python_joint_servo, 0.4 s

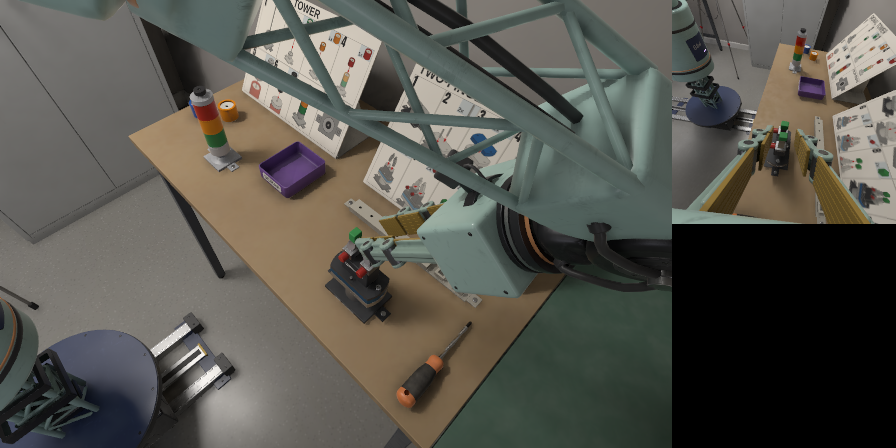R joints 49 58 62 25 92 -147, 687 -540 237, 0 64 -77, 100 3 2, 42. Torso joints 152. Base. Camera 428 -722 687, 40 44 -80, 72 -69 -1
arm.servo_j([0.856, 1.004, 1.086, 0.434, 1.614, -2.573])
arm.gripper.move(0.042)
torso.move(0.152)
base.move(0.000, 0.000, 0.000)

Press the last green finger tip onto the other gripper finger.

arm.servo_j([0.751, 0.784, 1.326, 0.179, 1.256, -2.605])
arm.gripper.move(0.110)
